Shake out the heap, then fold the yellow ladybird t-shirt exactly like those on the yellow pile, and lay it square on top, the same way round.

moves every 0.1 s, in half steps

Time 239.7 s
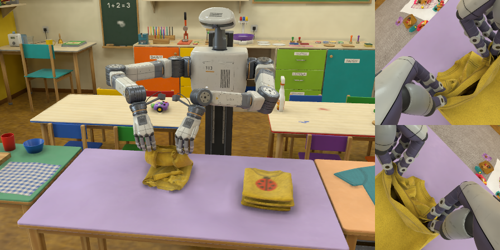C522 R458658581513598514523511403000t516539625i524552626m504554625r487547622l472549609e409606672 L489659575491598517545489589000t515461625i521446627m504446625r487452622l472451609e578622625

R496534469498500501500 L495534467
R495534472 L495534472498500501500
R495536474497502499500 L497534473
R495532478 L496532476498500501500
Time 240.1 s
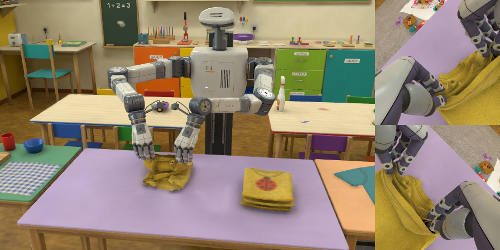C522 R458665575514598513523509403000t516539625i524552626m504554625r487547622l472549609e412608668 L488666569491598516545490589000t515461625i521446627m504446625r487452622l472451609e575624626

R496528480497500499500 L496528480
R498524484 L498524484498500501500e493500503
R499520487498500501500 L497520488e496494502
R499514492 L498514490498500501500e498494501
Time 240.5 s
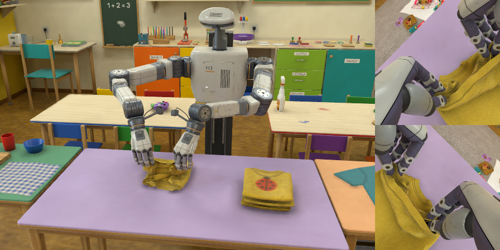C522 R457670572514598512523508403000t516539625i524552626m504554625r487547622l472549609e414611666 L487671566491598515545491589000t515461625i521446627m504446625r487452622l472451609e572625627

R498510494 L500508494e497494499
L498504496
hold
R500500500 L500500500
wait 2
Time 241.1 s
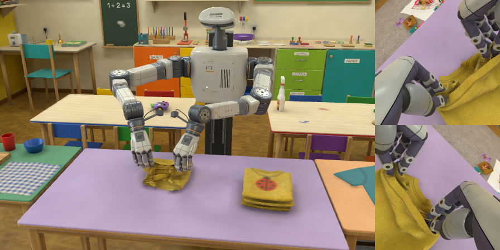C522 R457671571514598511523508403000t516539625i524552626m504554625r487547622l472549609e414611666 L487671565490598515545491589000t515461625i521446627m504446625r487452622l472451609e572624627

hold
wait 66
R499504498 L498504496
R500510494 L499510492e494494500
R500516489 L497516488e487494501
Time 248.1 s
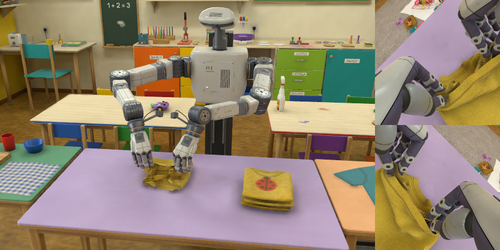C522 R457672571513598511523508403000t516539625i524552626m504554625r487547622l472549609e414612665 L487672564490598515545491589000t515461625i521446627m504446625r487452622l472451609e571624627

R498518486 L498518484e484494502
R498520486 L496520484e480496504
R496522486 L496520484e478494505
R498522486 L496520484e476494506
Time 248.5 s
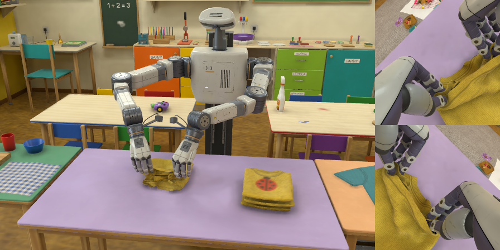C522 R456676568514598511523508403000t516539625i524552626m504554625r487547622l472549609e417614663 L486677561491598515545491589000t515461625i521446627m504446625r487452622l472451609e567622628

R498520486 L496520484
R497522488 L498522486
R497522488 L498522486
R500518489 L499518487
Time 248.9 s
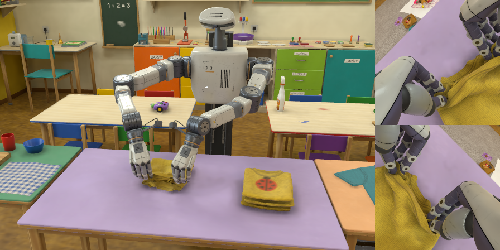C522 R456681565514598511523508403000t516539625i524552626m504554625r487547622l472549609e419617661 L486681558490598515545491589000t515461625i521446627m504446625r487452622l472451609e562623629

R499514492 L497514493
R500508496 L498510496
hold
R500500500
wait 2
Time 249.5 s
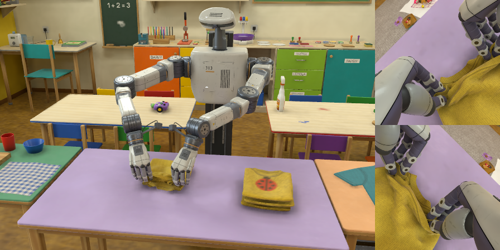C522 R456682564513598511523508403000t516539625i524552626m504554625r487547622l472549609e420618660 L485682558490598515545491589000t515461625i521446627m504446625r487452622l472451609e559624631

hold
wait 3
R498500496 L501498497498500501500
R500498494497500499500t502525489i496489495m500496498r500505501l499505501 L500498496t503477489i499513495m500503498r500496500l499495501
R501498493t500503497i497506499m500509500r500513501l498517501 L500498494498500501500t501498497i500495499m500491500r500488501l498487501
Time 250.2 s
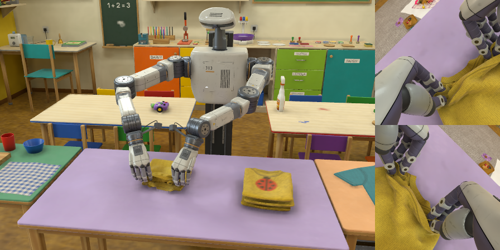C522 R456682564514598510523507403000t515539625i523553626m504555625r487550622l471552610e420618660 L485682557490599514545492589001t515461624i522446627m504444625r487450622l471448610e559624630

R500498494497500499500t500482500i499522501m500520501r498525500l499524500 L498498494498500501500t500517500i500483500m500483501r500477501l500475500
R498498494497500499500t500477500i499519500m500517500r500519500l502522499 L499498492496500502500t500523500i499480498m500486500r500480500
R497498493t500479500i499516499m500513500r501510499l502513499 L499498492t499521501i499483499m500487501r501487499l501489499
R499498492497500499500t500491499r501507499l502506499 L500498494497500503500t499509500i500492499m500493500r501492499l501493499
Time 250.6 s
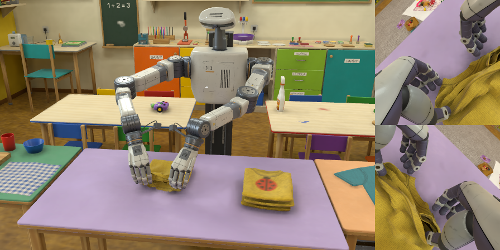C522 R455681562514599509523506403040t515519625i521574626m504574625r487571622l472576610e421618660 L485682555489599512545494589041t515481624i521425625m504426625r488428622l472426610e558623631

R500498494496500500500t500498499m500502500 L500498494i500498500r500495499
R500498494i500501500r500504500l500501500 L501500493498500501500m500499500
R500498494497500499500 L498498494498500501500t500499500
R500498494497500499500 L498498494496500502500
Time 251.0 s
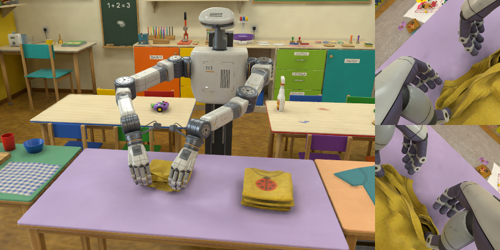C522 R455681561515599507523503403042t515518624i521576625m504575625r487576622l472578609e421619659 L485681554488599511545496589042t515482624i521424625m504424625r487424621l472422609e558623631

R500498494t500500501 L500498494
R500498494497500499500 L501498493496500502500
R499498492496500500500 L499498492
R497498493496500500500 L499498492496500502500
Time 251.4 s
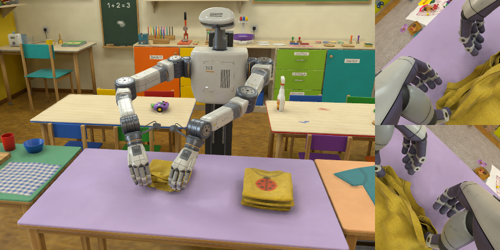C522 R455680559515599504523501403042t515518625i521576625m504575625r487576622l472578609e421619659 L485681552487599508545498589042t515482624i521424625m504424625r487424621l472422609e558623631

R498496490496500500500 L498494490496500502500
R498496490496500500500 L500492489496500502500
R500492489495500498500 L498492490496500502500
R498490490495500498500 L498490490494500502500
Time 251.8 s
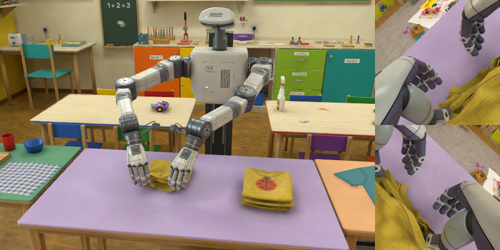C522 R455679557516599501523497403042t515518625i521576625m504575625r487576622l472578609e422619659 L484680550486599506546501589042t515482624i521424625m504424625r487424621l472422609e556623632

R498486490 L498486490494500502500
R500482494496500500500 L501482491494500502500
R500478496496500500500e494486502 L500480496497500503500
R499478498e494482502 L502478499
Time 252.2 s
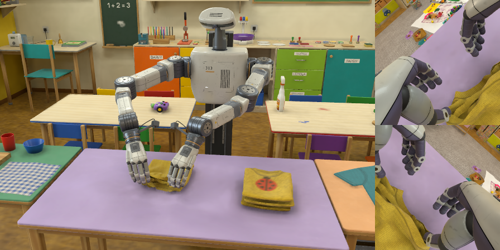C522 R455676556516599499523495403042t515518625i521576625m504575625r487576622l472578609e421618659 L484676549484599503545505589042t515482624i521424625m504424625r487424621l472422609e558622631

R500476500 L501476502498500501500
R500476504 L502476504
R500478506 L500478506
R500480506 L500482506
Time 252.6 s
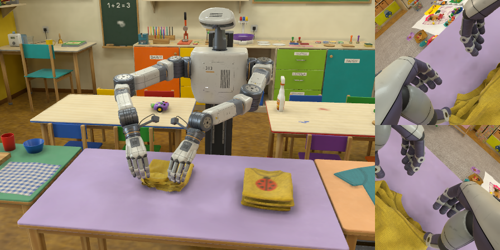C522 R455671557516599498523494403042t515518625i521576625m504575625r487576622l472578609e420615660 L485671550484599502545506589042t515482624i521424625m504424625r487424621l472422609e562621629

R501486508 L500486506
L500492504
hold
hold
R501504502501500497500t500494500i500505500m500506500r500506500l500506500 L500504504503500501500t500506500i500494500m500494500r500494500l500494500
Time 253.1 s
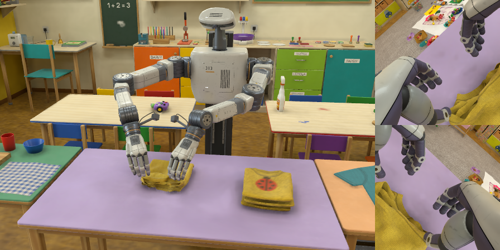C522 R455669557516599498523495403042t515518625i521576625m504575625r487576622l472578609e419614660 L484670550484599502545506589042t515482624i521424625m504424625r487424621l472422609e564620628

R502506506503500497500t500493500i500506500m500507500r500507500 L499506509504500500500t500507500i500493500r500493500l500493500
R504512509506500498500l500505500 L498512516507500501500m500495500
R505518513507500497500 L497518519510500502500e504502498
R505522513509500496500i500501500 L497522519510500502500
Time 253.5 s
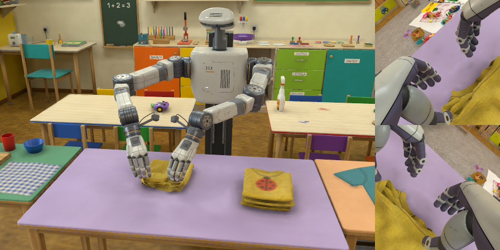C522 R456672559519598502523497403055t515512625i521582625m504582625r487582622l472584610e419615661 L484672554483598507545502589055t515488624i521418625m504418625r487417621l472415609e565621628

R502522510509500496500 L498522516509500501500
R502522506 L498524512506500500500
R502524504504500500500 L499524507506500500500
R501526502504500500500 L500526504
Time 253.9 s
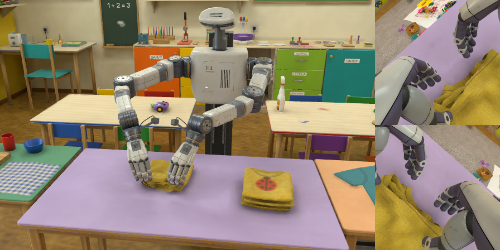C522 R456676561520598506523501403056t515511625i521582625m504582625r487583622l472585610e420617660 L484677556483598511545498589055t515488624i521418625m504418625r487417621l472415609e564623629

R500528500 L499528503504500498500
R500528500503500501500 L502530499
R500528500 L499528498
R500528500 L499526498
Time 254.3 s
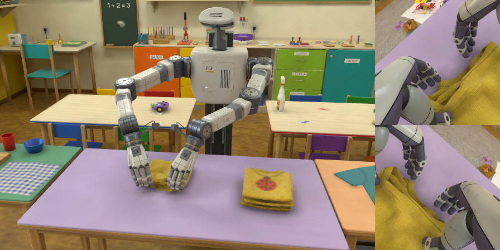C522 R456682561520598508522504403056t515511625i521582625m504582625r487583622l472585610e422620659 L484683556483598513545496589055t515488624i521418625m504418625r487417621l472415609e561625630

R500526500 L498526496
R500520500 L500522496
R500516500 L498514496
L501508497
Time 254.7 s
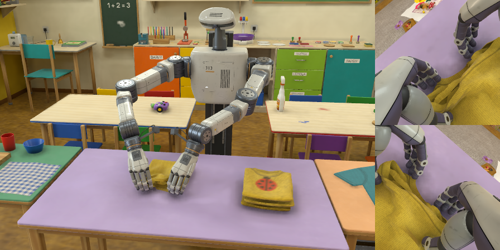C522 R456686561520598508522504403056t515511625i521582625m504582625r487583622l472585610e423622659 L484686556483598513545496589056t515489624i521418625m504418625r487417621l472415609e557626632

L499506498
Rt499500499
hold
hold
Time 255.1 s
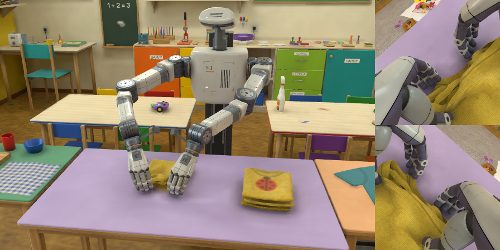C522 R456686561520598508522504403056t515511624i521582625m504582625r487583622l472585610e423622659 L484686556483598513545496589057t515490624i521418625m504418625r487417621l472415609e557626632

Rt499501500
Rt500506501i500495500m500495500r500495500l500496500 L500504500t499493500i500505500m500505500r500505500l500505500
R499504503504500500500 L501504502
R500504504510500502500i500495500m500495500r500495500 L502504504502500499500i500505500m500505500r500505500l500505500
R502504504512500502500t499505500i500495500m500495500r500495500l500497500 L502504504504500498500t500495500i500505500m500505500r500505500l500505500
